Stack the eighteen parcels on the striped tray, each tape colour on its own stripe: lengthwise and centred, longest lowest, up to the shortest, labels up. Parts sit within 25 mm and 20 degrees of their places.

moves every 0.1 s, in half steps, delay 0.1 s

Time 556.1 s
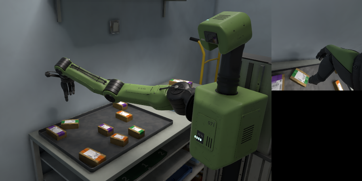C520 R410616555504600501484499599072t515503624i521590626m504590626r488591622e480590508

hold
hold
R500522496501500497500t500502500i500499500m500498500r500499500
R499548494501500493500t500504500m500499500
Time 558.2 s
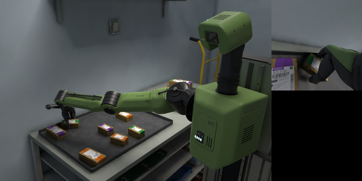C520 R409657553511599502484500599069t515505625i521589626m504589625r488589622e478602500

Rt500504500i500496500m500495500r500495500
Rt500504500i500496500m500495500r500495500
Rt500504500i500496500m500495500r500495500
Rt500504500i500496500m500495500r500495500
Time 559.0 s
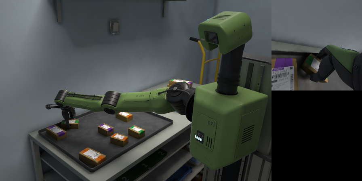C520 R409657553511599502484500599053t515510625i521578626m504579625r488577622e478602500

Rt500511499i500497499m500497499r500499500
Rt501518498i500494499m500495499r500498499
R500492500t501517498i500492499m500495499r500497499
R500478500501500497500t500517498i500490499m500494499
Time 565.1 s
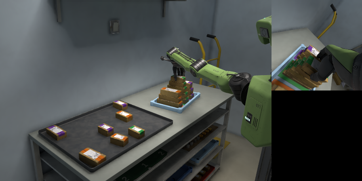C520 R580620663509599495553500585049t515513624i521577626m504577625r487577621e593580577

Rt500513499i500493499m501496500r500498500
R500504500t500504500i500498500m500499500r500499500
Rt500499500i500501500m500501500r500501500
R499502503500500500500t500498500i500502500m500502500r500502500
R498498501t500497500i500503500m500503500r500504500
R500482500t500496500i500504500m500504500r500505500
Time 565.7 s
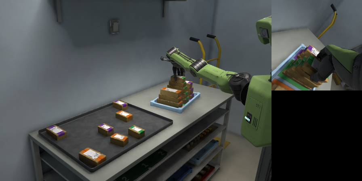C520 R580620663510599495553499585053t514511624i521579626m504579625r487578622e593580577

R502466499503500501500t500491500i500511500m500511500r500512500
R498446497505502504500t500494500r500510500
R491434491508504507500
R473440481510514510500
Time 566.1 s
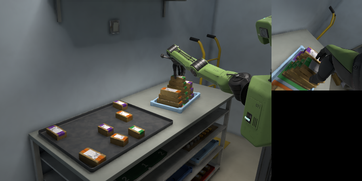C520 R579614663509600496553499585070t514504625i521589626m504588625r487589622e595579577

R458458471512524514500
R446484464512530514500
R444506460511530515500
R441522460510532513500
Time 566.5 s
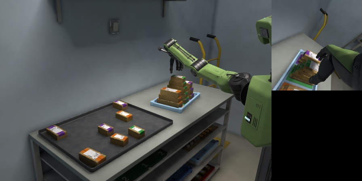C520 R571604658500600505565496576073t514503624i521590626m504590625r487591622e594580577

R443530459510532513500
R444536458510532513500
R443540456510532513500
R447542459510528513500
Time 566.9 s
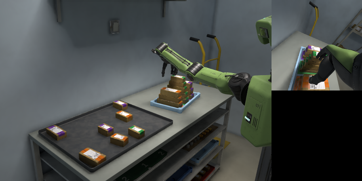C520 R558610650492599513581499558073t514503624i521590626m504590625r487591622e588585574

R454542462509526511500
R463540466506522510500
R468536472505518509500
R477528479503512505500
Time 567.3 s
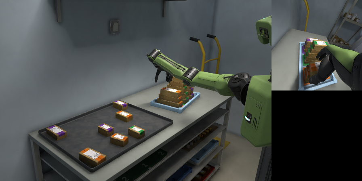C520 R548619642487597522591503541073t514503624i521590626m504590625r487591622e582592571

R485520485502508503500
R493510492
hold
hold
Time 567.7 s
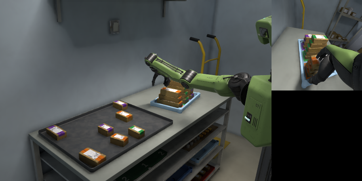C520 R544624639486596525594505535073t514503624i521590626m504590625r487591622e580594569

hold
R501498502 B503500503
B510500510
R499500498 B521500519
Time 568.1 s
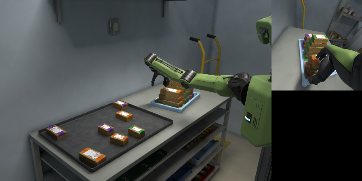C520 R542624638485596524593505536073t514503624i521590626m504590625r487591622e579594569

B533501526
R493502495 B544501531
B552501538
B558501545
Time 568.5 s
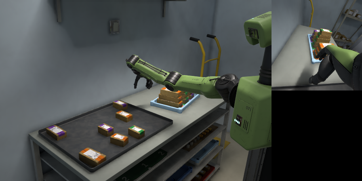C520 R513624625483596523589505545073t514503624i521590626m504590625r487591622e556594559

B563502552
B566502557
R497500495 B567502559
B566502559
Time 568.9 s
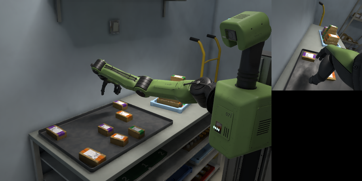C520 R456624589480596519580505560073t514503624i521590626m504590625r487591622e516594536

B562502557
B557501553
R503496501 B550501547
B541501540
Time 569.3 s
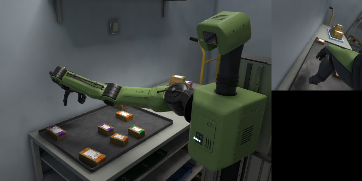C520 R417624554477596516570504571073t514503624i521590626m504590625r487591622e479594505

R504498503 B531500532
R505498504 B520500520
hold
R504498507
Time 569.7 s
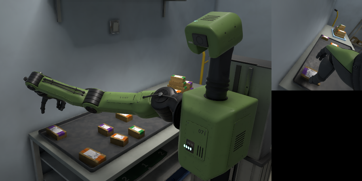C520 R394624528476596515564504577073t514503624i521590626m504590625r487591622e461594487

hold
hold
hold
hold
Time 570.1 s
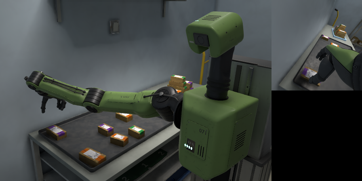C520 R395624529476596514563505577073t514503624i521590626m504590625r487591622e461594487

hold
hold
R505524497503502496500
R508550498505506493500
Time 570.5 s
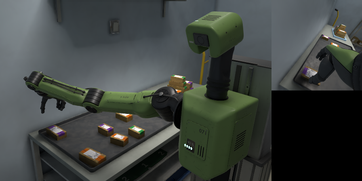C520 R395624529476596514563504577073t514503624i521590626m504590625r487591622e461594486

R508570502502506492500
R505578509502504495500
R504578507
R502572503
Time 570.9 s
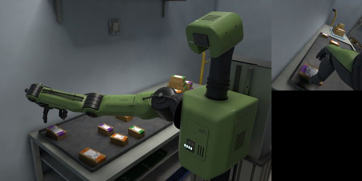C520 R396640530481597517566500575073t514503624i521590626m504590625r487591622e460598484

R503562501500500500500
R503554501
R502542499
R502534499
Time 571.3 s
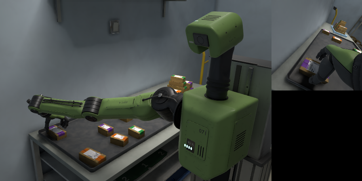C520 R397653530482597517566499575073t514503624i521590626m504590625r487591622e460602481

R500524500501500502500
R500518500
hold
hold
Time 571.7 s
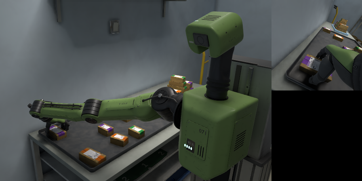C520 R397658530481597517566500575073t514503624i521590626m504590625r487591622e460603480

hold
hold
R500500500
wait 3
R500498500t501505500i500496500m500495500r500495500
hold
Rm500495500r500495500
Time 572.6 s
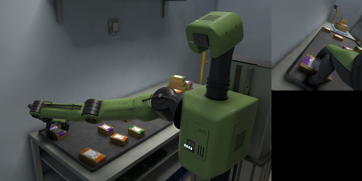C520 R397658530481597517566500575068t515505624i521589626m504588625r487589622e460603480

Rt500504500i500496500m500495500r500495500
Rt500504500i500496500m500495500r500495500
Rt500504500i500496500m500495500r500495500
Rt500504500i500496500m500495500r500495500
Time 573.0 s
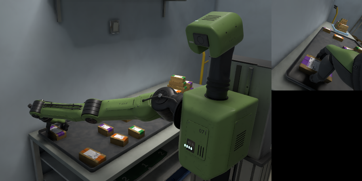C520 R397657530481597517566500575058t515510624i521584626m504582625r487582622e460603480

Rt500499500i500495500m501500500r500495500
Rm500501500r501500500
Ri500495500r500501500
Rt500507500i500499500m500497500r500499500
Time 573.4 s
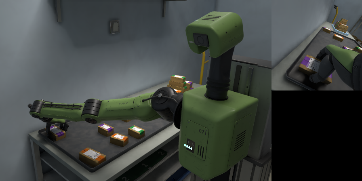C520 R397657530481597517566500575057t515509624i521580626m504581625r488580622e460603480

Rt500514499i500496499m500495499
Rt501519498i500493499m500494499
Ri500492499r500498500
R500490500t500517498i500490499m500494499r500497500
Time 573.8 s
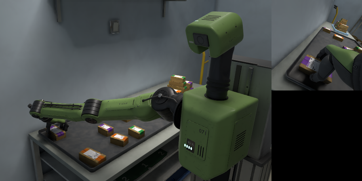C520 R397657530481597517566500575053t516512624i521580625m504580625r487580622e460603480

R500474500
R500452504498498497500
R501430511494492494500r501497499
R503412521492484490500
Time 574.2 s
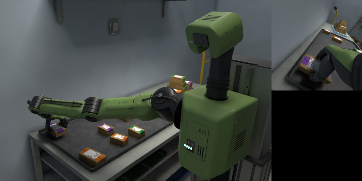C520 R397653531482597517566499575052t516512624i521579625m504579625r487579622e460602481

R505404534490476490500
R508402543487470489500
R513404548487466489500
R514408550489464492500
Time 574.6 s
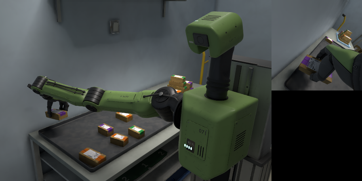C520 R399631538488599505550502586052t516512624i521579625m504579625r488579621e461593487

R516410553488464495500
R520414553490466499500
R521422550493468499500
R519434542497470502500
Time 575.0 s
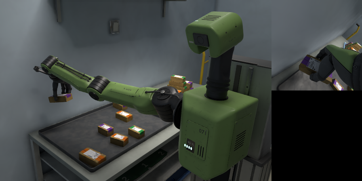C520 R403612549491599495527508596052t516512624i521579625m504579625r488579621e465583495

R516448537497474502500
R513462527498482501500
R511474519499488503500
R506484510499492503500
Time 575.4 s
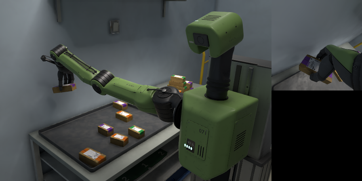C520 R406603555491599491511510599052t516512624i521579625m504579625r488579621e468578500

hold
hold
hold
hold
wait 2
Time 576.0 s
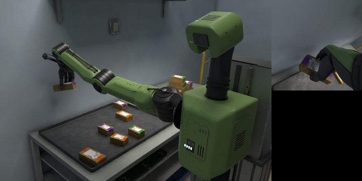C520 R406601557490599490508511599052t516512624i521579625m504579625r488579621e469577500

hold
B498500498
B492500494
B483500487
R504498503500500500500 B474501479
R507498505 B465501471
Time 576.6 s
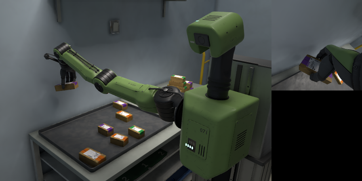C520 R409601560491599491509510599052t516512624i521579625m504579625r488579621e472577503

B457502466
B450502463
R504498503 B444503458
B438503456
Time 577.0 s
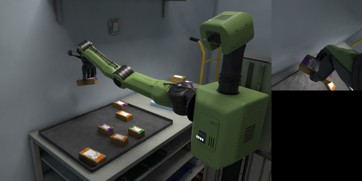C520 R437601585490599491518510598052t516512624i521579625m504579625r488579621e494577523

B434503453
B431504452
B429504449
B428504450
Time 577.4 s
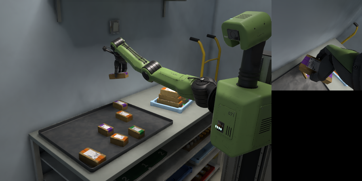C520 R482601619489599493531510595052t516512624i521579625m504579625r488579621e530577550

B429504452
B431504452
B434504455
B438503459
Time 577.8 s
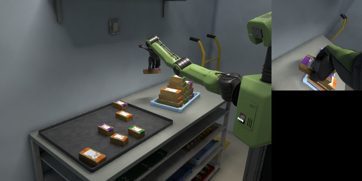C520 R538601649488599494545511589052t516512624i521579625m504579625r488579621e574577573

B443503463
B449502466
B455502470
B463502476
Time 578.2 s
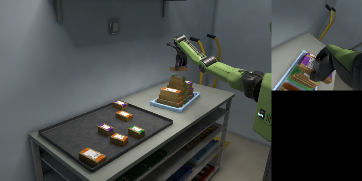C520 R585601667487599496555511583052t516512624i521579625m504579625r488579621e612577587

R496498497 B472501481
R494500497 B481501489
B489501494
hold
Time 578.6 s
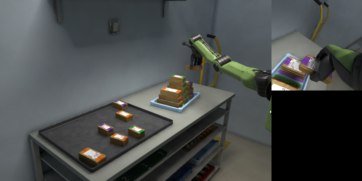C520 R609601673486599497560511580052t516512624i521579625m504579625r488579621e632577592

R499498498
R499498498
hold
hold
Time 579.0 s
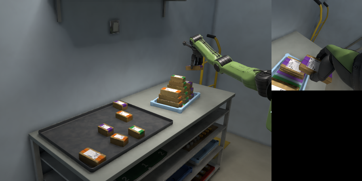C520 R610601673487599497560510579052t516512624i521579625m504579625r488579621e633577592

hold
Rt499517498m501494499r499498500
hold
hold
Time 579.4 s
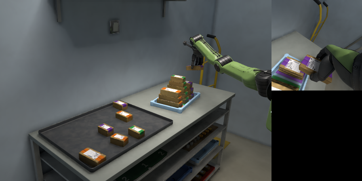C520 R611601673487599497560510579052t516512624i521579625m504579625r488579621e633577592

R488510511505498502500
R471522523514496504500
R455538534519492505500
R446550539520490507500
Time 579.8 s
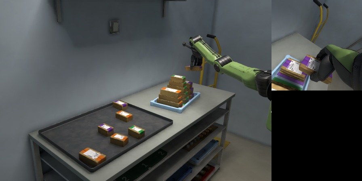C520 R608603676486599501559508580052t515512624i521579625m504579625r487579622e632577592

R449558535520492507500
R457560529517494506500
R468560520512494505500
R481556511506496503500
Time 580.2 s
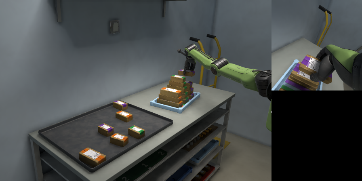C520 R598615684481597513554499584052t515512624i521579625m504579625r487579622e627581590

R491548505
R497538502
R500528500
R500518500
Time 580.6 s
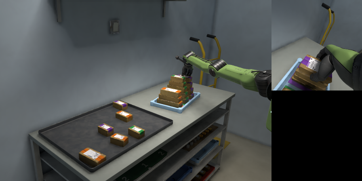C520 R595626686479597516552497585052t515512624i521579625m504579625r487579622e624583589

R500508500
R499506498
hold
hold
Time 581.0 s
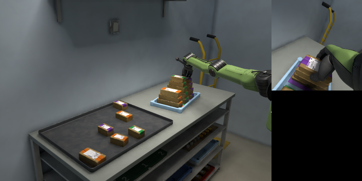C520 R595628685479596516552497585052t516512624i521579625m504579625r487579622e624583589

Rt499513499i500493499m500496499r501498500
R500504500t500504500i500498500m500498500r500499500
R500502500t500499500i500501500m500501500r500501500
R500498500t500498500i500502500m500502500r499502500
R498486501t500497500i500503500m500504500r500504500
R499472498t500496500i500504500m500504500r500505500
R500452496501502502500t500493500i500508500m500508500r500509500
